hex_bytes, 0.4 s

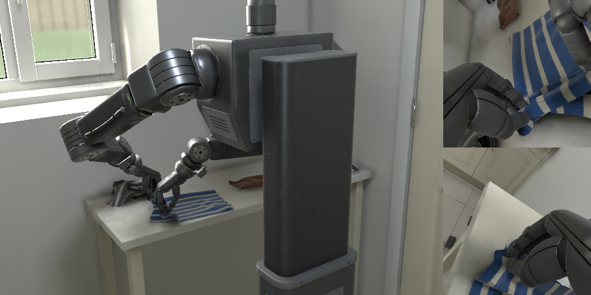R -176 580 1315, -3 100 -1, -97 -3 -24, 0, tips 13 39 101, 18 49 105, 4 49 104, -11 46 103, -23 48 92. L -240 580 1427, 2 100 3, -76 3 -65, 0, tips 13 -37 102, 19 -50 106, 4 -48 105, -10 -44 102, -23 -45 92. Base. Camera 1420, -1 29 96, 100 3 0

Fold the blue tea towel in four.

8218248557F37EB7FFFFF8008008008008008008008008008008008008008008007EB8B985A80482081DFFF80080080080880C7FF80080080080080C800800800800800800800
